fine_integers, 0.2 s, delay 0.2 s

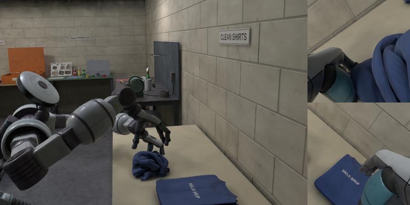R 626 -547 317, 0 0 -100, 100 0 0, 119, tips 21 -14 152, 30 130 154, 6 130 155. L 821 -81 19, 1 -1 -100, -98 21 -1, 3, tips 24 -43 152, 38 -65 153, 6 -67 154. Base. Camera 232 -1720 774, 33 92 -22, 94 -34 -3
62621,-54740,31689,22217,22206,1,11900,2126,-1354,15192,2996,12955,15362,572,13024,15453,82124,-8100,1932,-19703,24448,-138,298,2442,-4273,15187,3804,-6498,15333,562,-6725,15371,0,0,0

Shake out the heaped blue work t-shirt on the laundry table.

62656,-54760,31632,22227,22213,-3,11900,2125,-1353,15192,2996,12954,15362,572,13023,15453,82039,-8162,1628,-19680,24475,-72,0,2534,-7431,13934,2871,-4782,14610,665,-5557,14854,-2,-4,-3
